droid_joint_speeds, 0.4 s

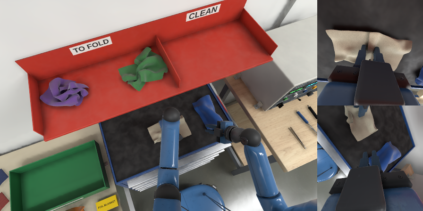R joints 4 -18 130 20 -76 -77, 443 -167 108, 59 29 -75, 80 -34 49, 13. L joints -26 23 76 -2 -93 23, 548 3 15, 11 0 -99, -3 -100 0, 25. Torso joints 841. Base. Camera 238 157 991, 42 -14 -90, -37 -93 -2

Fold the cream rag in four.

[0.00, 0.00, 0.00, 0.00, 0.00, 0.00, 0.86, 0.00, 0.01, -0.02, 0.00, -0.01, 0.00, 0.79, 0.000, 0.000, 0.000, 0.000]
